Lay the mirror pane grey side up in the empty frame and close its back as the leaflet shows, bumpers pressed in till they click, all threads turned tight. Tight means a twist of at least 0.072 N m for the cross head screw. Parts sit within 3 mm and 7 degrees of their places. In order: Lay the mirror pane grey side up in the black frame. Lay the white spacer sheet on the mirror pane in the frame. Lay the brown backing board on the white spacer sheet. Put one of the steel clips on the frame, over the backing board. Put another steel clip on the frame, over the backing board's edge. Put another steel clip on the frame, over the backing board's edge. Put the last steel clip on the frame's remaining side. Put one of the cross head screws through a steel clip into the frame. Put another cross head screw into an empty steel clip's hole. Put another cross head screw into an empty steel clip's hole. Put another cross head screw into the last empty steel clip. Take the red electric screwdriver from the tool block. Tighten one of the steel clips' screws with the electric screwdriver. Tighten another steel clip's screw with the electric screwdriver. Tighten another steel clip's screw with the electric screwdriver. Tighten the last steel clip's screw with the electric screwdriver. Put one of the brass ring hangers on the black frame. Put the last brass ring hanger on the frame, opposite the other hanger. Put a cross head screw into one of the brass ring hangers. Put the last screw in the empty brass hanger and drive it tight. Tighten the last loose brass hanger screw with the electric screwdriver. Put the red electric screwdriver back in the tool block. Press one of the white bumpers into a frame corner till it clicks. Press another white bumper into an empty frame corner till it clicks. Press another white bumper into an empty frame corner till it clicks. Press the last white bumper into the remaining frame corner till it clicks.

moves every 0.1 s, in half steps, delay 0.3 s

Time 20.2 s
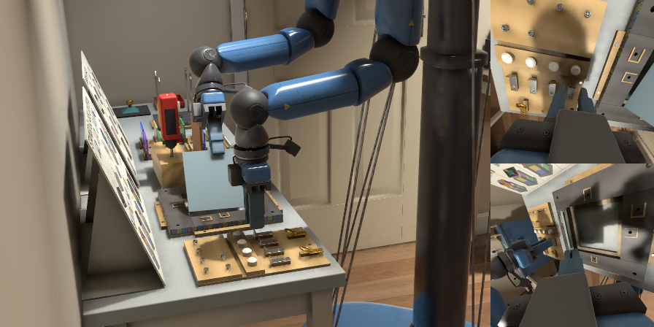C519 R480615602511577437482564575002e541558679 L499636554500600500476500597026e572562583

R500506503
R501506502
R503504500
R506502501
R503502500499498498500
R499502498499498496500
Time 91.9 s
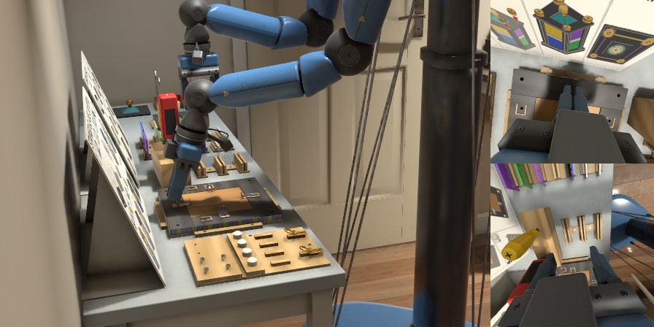C519 R467602661501600500596499527064e542559685 L454636592467594491476500597008e549558587

L503504500
L500504500
L500504500
hold
hold
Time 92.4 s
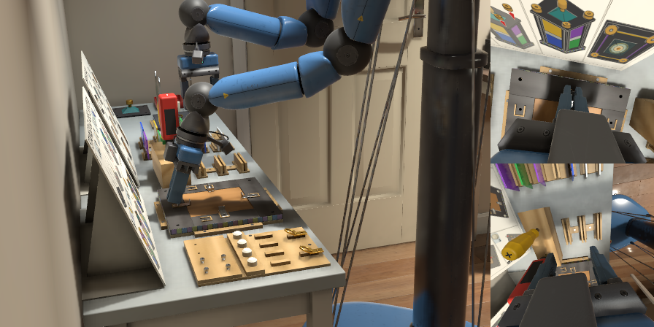C519 R467602661501600500596499527064e542559685 L454637592467594491476501597008e549558587

L501500502500502500512
hold
hold
hold
hold
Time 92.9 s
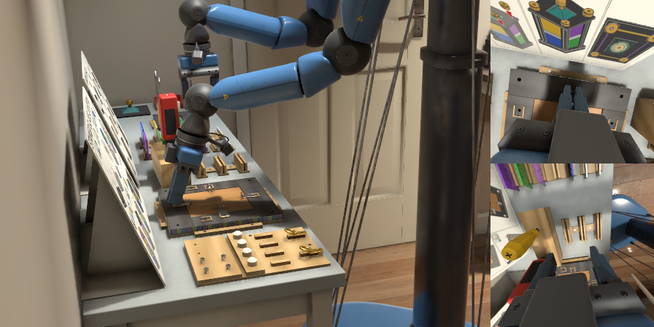C519 R467602661501600500596499527064e542559685 L454638592467594491477501597008e549558588

hold
L502496499
L502478496
L506464485
L521472452
L536488417
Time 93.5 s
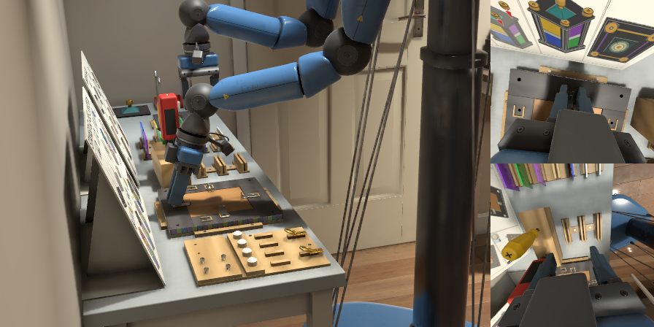C519 R467602661501600500596499527064e542559685 L454637592467594491477501597020e549558587

L544498398
L547502393
L547504393500498500500
L545502394
L545502394
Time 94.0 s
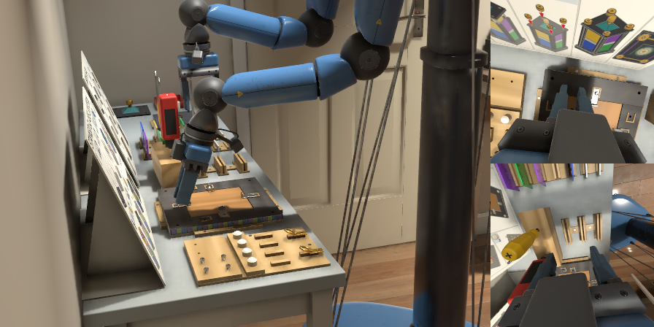C519 R467602661501600500596499527064e542559685 L461632576467594492477500597020e558560584

L547502393
L545502394
L543504404
L530508429
L517512458
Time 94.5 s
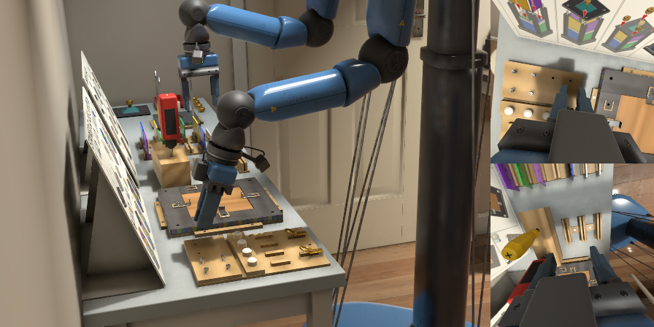C519 R467602661501600500596499527064e542559685 L474633546467594492476500597020e566561580

L506508482
L502502496500500500500
hold
hold
L498520501
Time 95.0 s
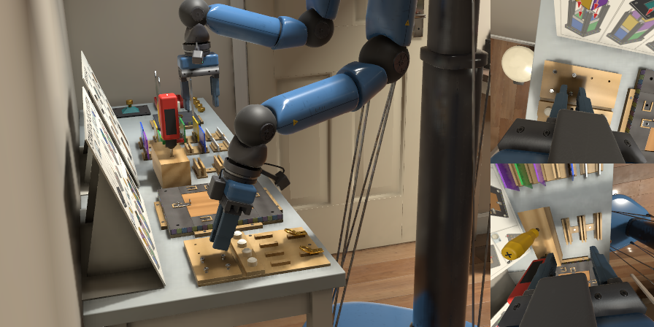C519 R467602661501600500596499527064e542559685 L481635529467594492476500597020e565561578

L497538500
L497528500
hold
hold
hold
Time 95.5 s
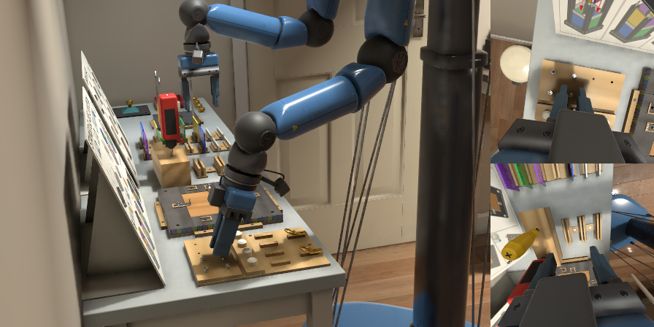C519 R467602661501600500596499527064e542559685 L481639529467594492476500597020e564561577

hold
hold
L500500500500500500480
hold
hold
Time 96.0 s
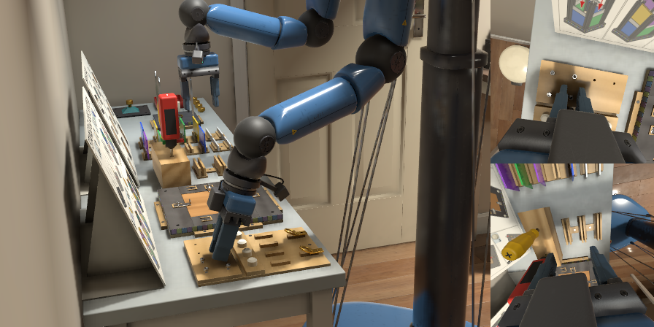C519 R467602661501600500596499527064e542559685 L481640529467594492476500597020e564561576

hold
hold
hold
L500486500
L500464500
L501454517
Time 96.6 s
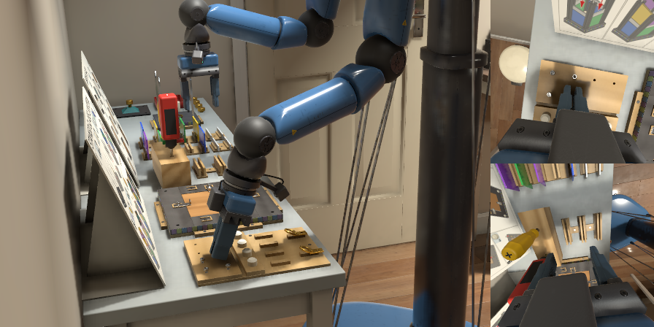C519 R467602661501600500596499527064e542559685 L481640529467594492476500597008e564561576

L501460548
L499474581
L498488602
L498498612
L498502615
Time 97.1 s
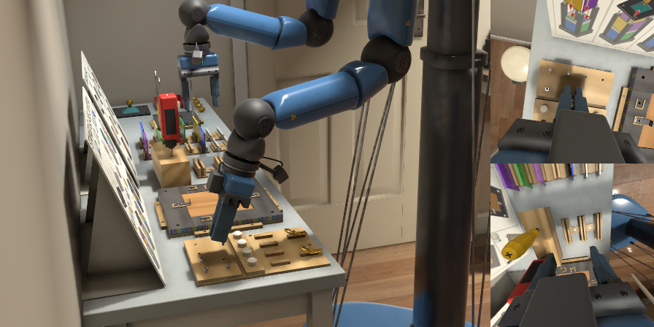C519 R467602661501600500596499527064e542559685 L481632534467594492476500597008e568562580

L498504612
L497504608
L498512584
L500524544
L500524516
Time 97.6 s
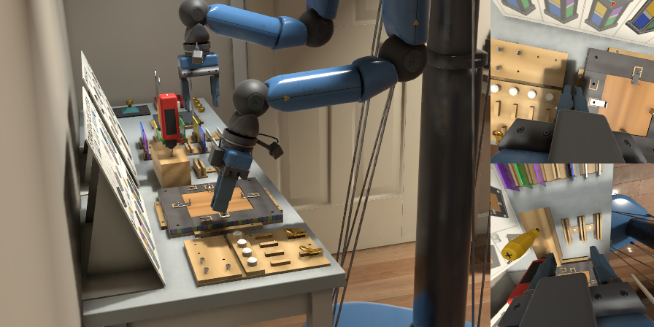C519 R467602661501600500596499527064e542559685 L480631564467594491476501597008e577562585

L499512506
hold
hold
hold
L500504500497500500500
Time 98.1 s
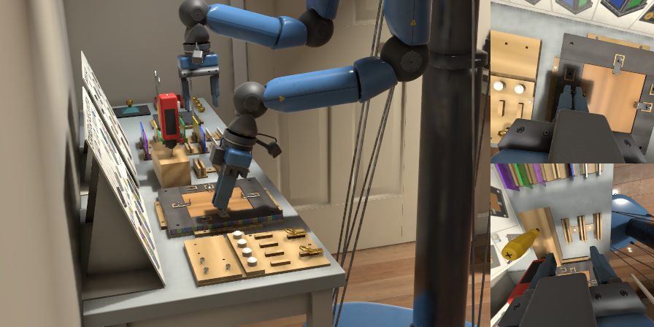C519 R467602661501600500596499527064e542559685 L480635576467594492476500597008e577562584

L500508500496500498500
L500508500
L500508500
L500508500
L500506500
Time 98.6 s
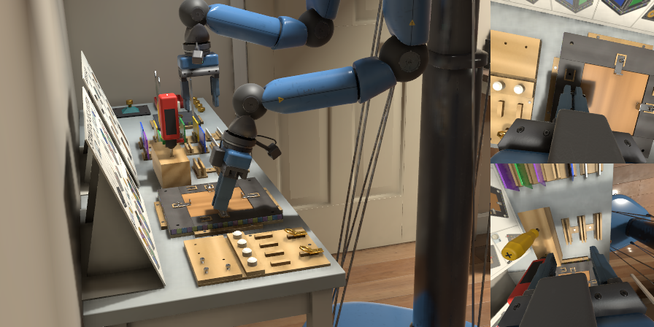C519 R467602661501600500596499527064e542559685 L480636576467594490476502597008e577562584

hold
hold
hold
L500500500500500500510
hold
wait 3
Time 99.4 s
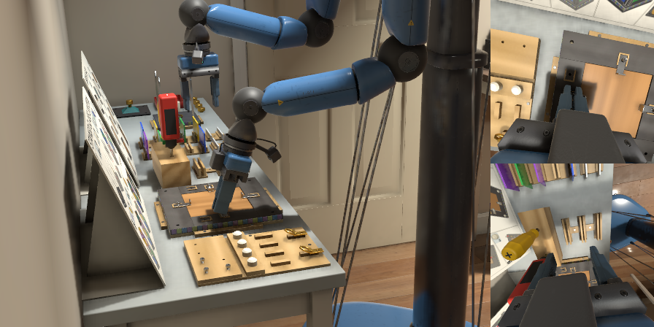C519 R467602661501600500596499527064e542559685 L480638576467594490476502597008e576562584

hold
L500488500
L500470497
L497468474
L490482436
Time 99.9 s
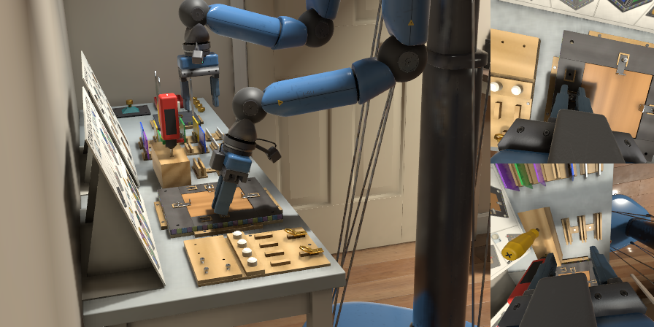C519 R467602661501600500596499527064e542559685 L480638576467594490476502597018e576562584

L484494410
L481500397
L482502391500500500500
L482502391
L483502396500498500500
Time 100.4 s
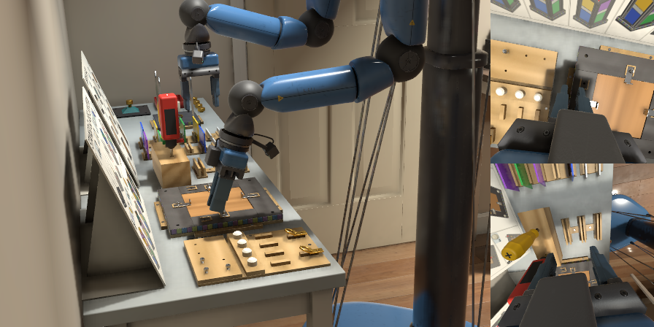C519 R467602661500600500596500527064e542559685 L478632564467594491476501597018e574562584

L484502400
L486504416500500500500
L492510445
L497510474
L499504493
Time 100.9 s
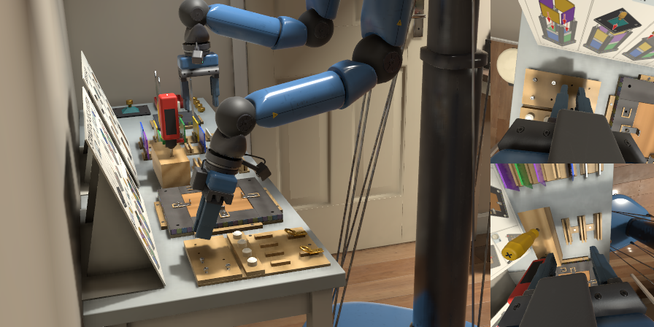C519 R467602661501600500596499527064e542559685 L473633535467594491476500597018e561560576

hold
hold
hold
L500520500501500502503
L499538498
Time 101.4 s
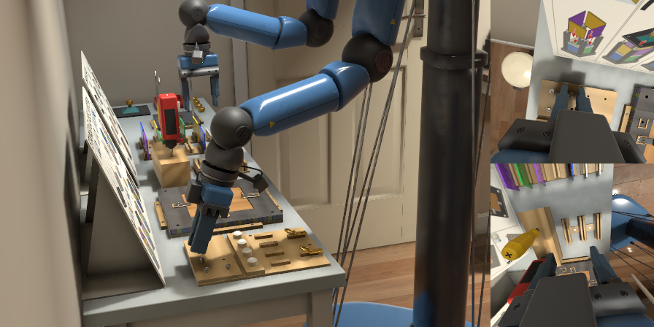C519 R467602661501600500596499527064e542559685 L471635527467594492476500597018e556559573

L499528498
hold
hold
hold
hold
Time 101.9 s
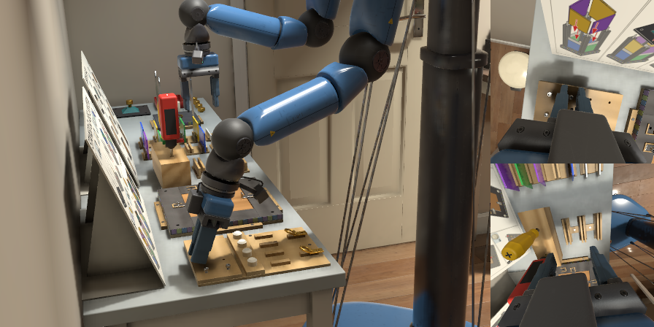C519 R467602661501600500596499527064e542559685 L471640527467594492476500597021e555559571

hold
hold
R500500500500500500512 L500500500500500500479
hold
hold
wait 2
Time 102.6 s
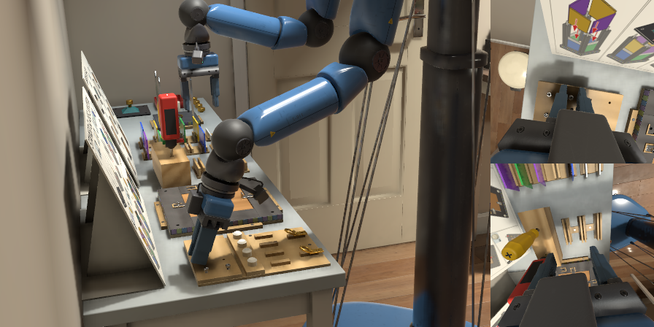C519 R467602661501600500596499527064e542559685 L471640527467594492476500597021e555559571

hold
hold
hold
R503498487 L500484500
R510498464 L500460500
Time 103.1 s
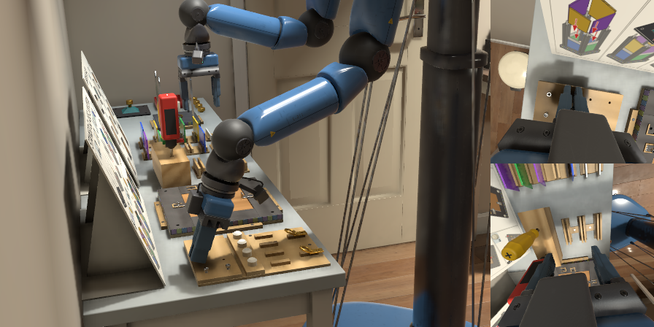C519 R467602661501600500596499527076e542559685 L471640527467594492476500597008e555559571

R518500437 L506452521
R525500407 L518460555
R516498399 L531476586
R495498411 L536490608
R459498433 L537500616500500500500
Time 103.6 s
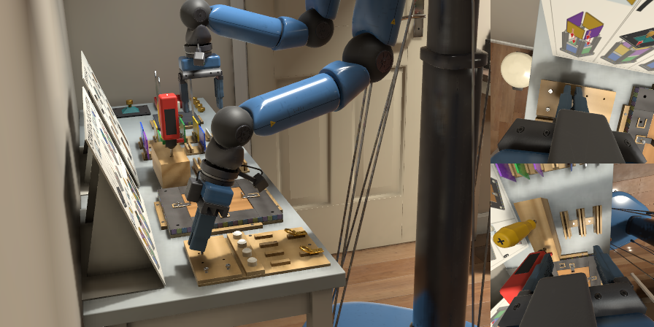C519 R469602653501600500596499527076e542559683 L471633529467594492476500597008e558560574

R419498460 L537502619
R410498478 L537502619
R429498488498500501500 L537504616
R457498494 L539502618
L540500619
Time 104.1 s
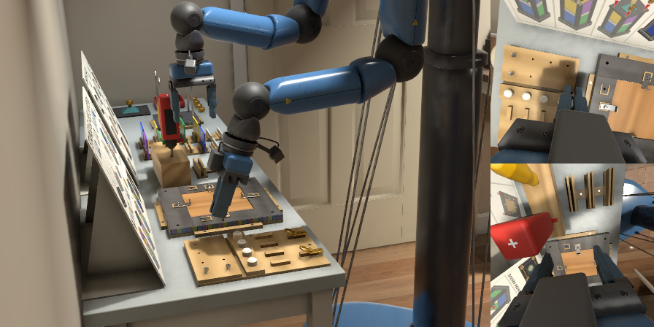C519 R462602632501600501596499527076e530554672 L481630557467594491476501597008e576562584

R498498501 L540502617
L539504612
L530512589
L515526550
L504526520
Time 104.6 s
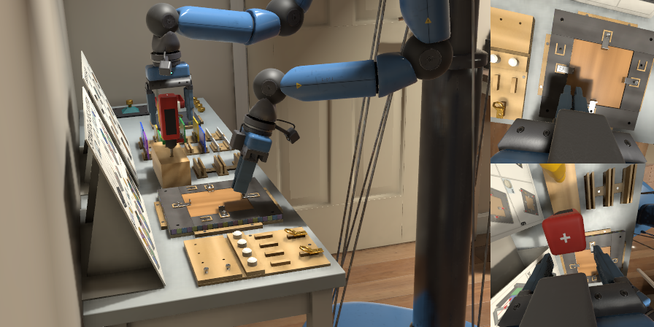C519 R452602630500600500596500527076e521549668 L491630590466594491476501597008e588561582

L502512506
hold
hold
hold
L500502500
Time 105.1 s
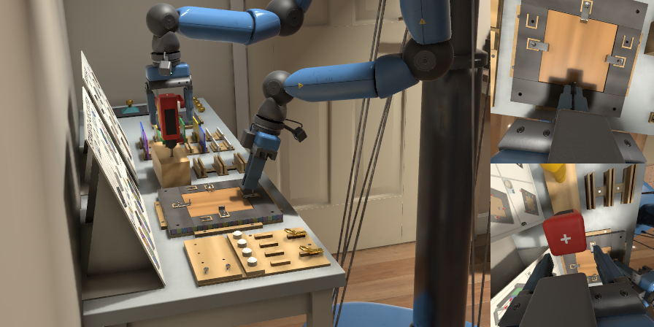C519 R452602630500600500596500527076e522549669 L495635602467594492476500597008e588561579

L497506500496500498500
L497508500
L500508500
L500506500
L501506502
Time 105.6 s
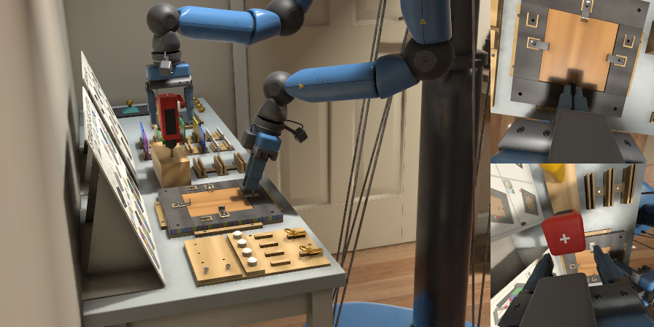C519 R452602630500600500596500527076e522549669 L496635602467594491476501597008e587561580

hold
L500502500
hold
hold
hold
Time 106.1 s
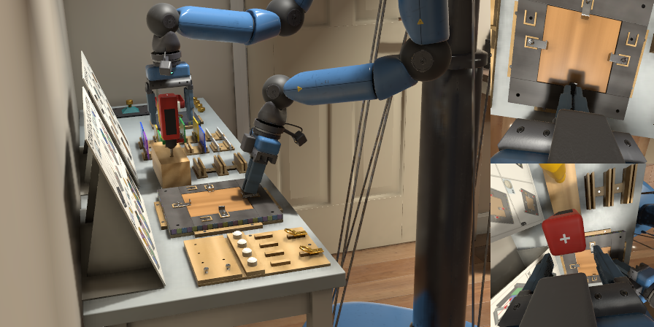C519 R452602630500600500596500527076e522549669 L496637602467594490476502597008e586561580

R497506518500500500490
R492512538
R489516550
R489516553500502500500
R491520540
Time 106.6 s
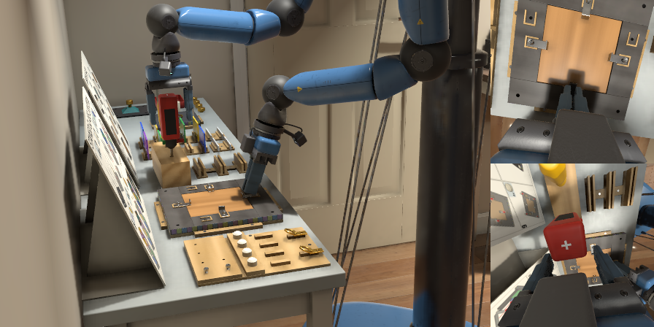C519 R451603633500600500596500527076e522549669 L496638602467594490476502597008e586561580

R495522525
R497514513
R500504503
hold
hold
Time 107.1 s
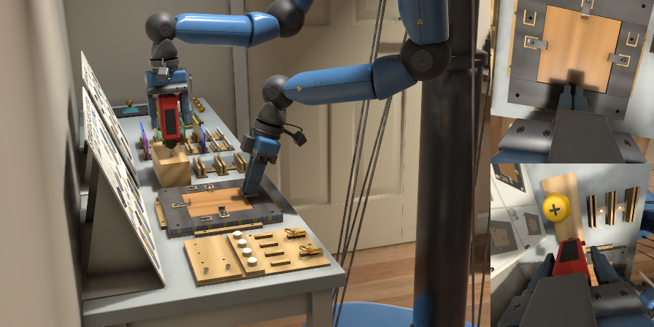C519 R449608644500600500597500526066e522551674 L495638602467594490476502597008e586561580

R500500500500500500460 L500500500498500501532
R500500500500500500460
R500498500500500500460
hold
hold
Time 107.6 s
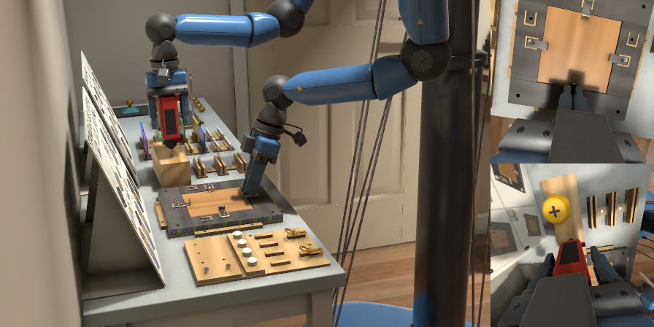C519 R449609644500600500597500526066e522551674 L495638602467594490476502597008e586561580

R500500500500500500460
R503500500500500500490
R503500500500500500490
R503496500500500500490 L502496499
R503478500 L503478495502500499500
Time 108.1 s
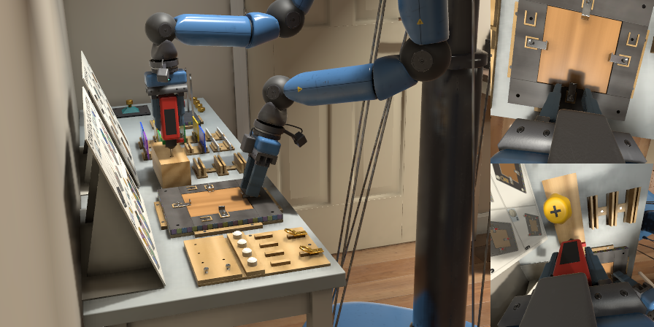C519 R448609643500600500597500526046e522551674 L495638602467594490476502597040e586561580

R502454499 L507462484500500497500
R500438500 L521472447502500493500
R500432500 L535492407504500486500
R500438500 L542500386505500483500
R500450497 L542502384503500485500
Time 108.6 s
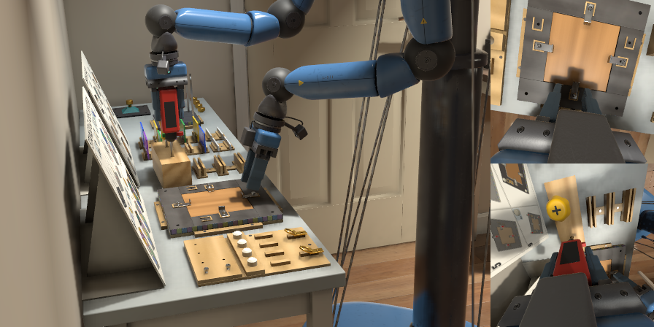C519 R449602643500600500597500526046e523551674 L496632599469594490476502597040e588561579

R499470493 L544504382503500485500
R500486484 L544506382505500483500
R505494465 L544504382503500482500
R509498444 L544504382502500483500
R513500415 L542504384502500483500
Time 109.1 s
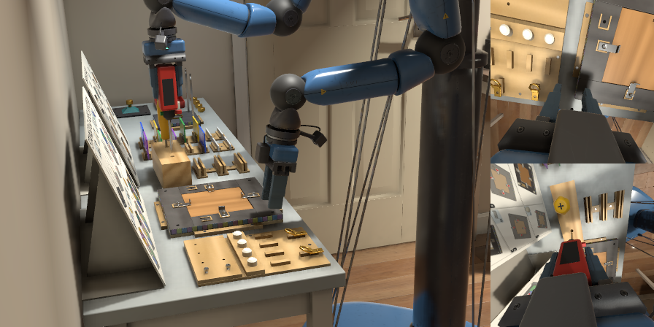C519 R449590642500600500597500526046e521550673 L508633568483598496477500597040e595560588

R517504391 L540504390503500485500
R517516381 L530508416501500489500
R518526382 L520512448501500492500
R518530388 L510508477
R517532397 L502500493
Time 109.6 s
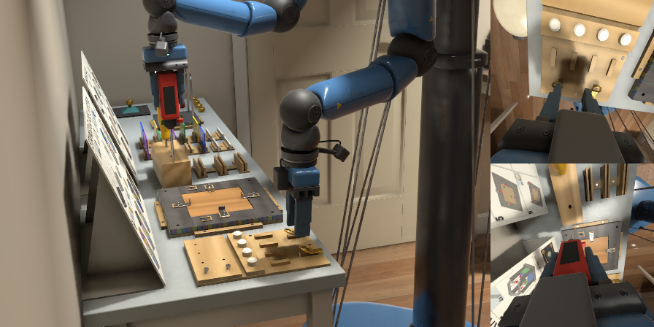C519 R452591620500600500597500526046e519546664 L520634537497600500477499597040e582561590

R512528426498498501500
R506524457
R503514482
R502502496
hold
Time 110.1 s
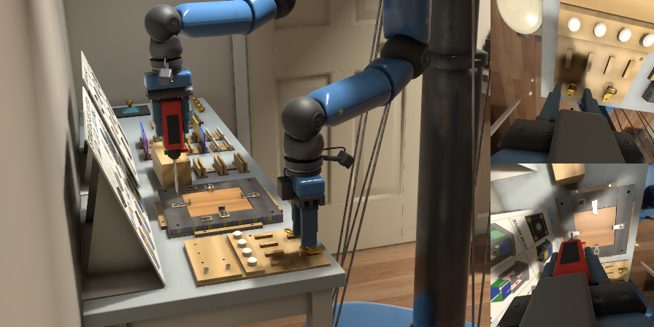C519 R456600594500600501596500527046e515536648 L521635533500600501477499597040e578562587

hold
hold
hold
R500502500
R500508500
R498508501
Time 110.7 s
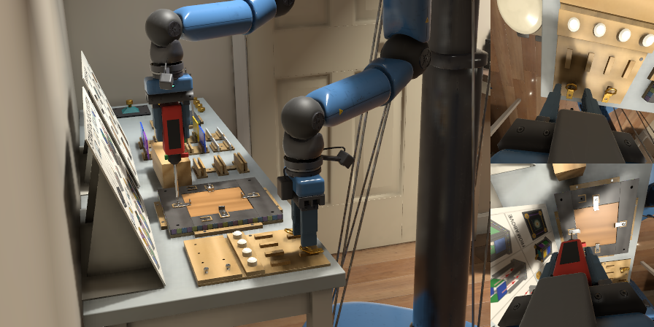C519 R456602593500600500596500527046e515534647 L521635533500600500477500597040e578562587

R501508502
R501506502500500500500
R501510502
R500512500
R500514500 L499500498499500498500
